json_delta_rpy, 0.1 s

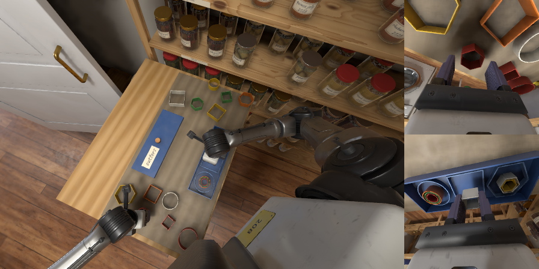R 276 -163 101, 0 0 -100, 42 -91 0, 29. L 297 205 69, 0 0 -100, -66 -75 0, 63. Base. Camera 199 -35 795, 23 -21 -95, -67 -74 0

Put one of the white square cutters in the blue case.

{"right": {"position": {"x": -3.3, "y": 0.8, "z": -2.2}, "grip": 0.17}}
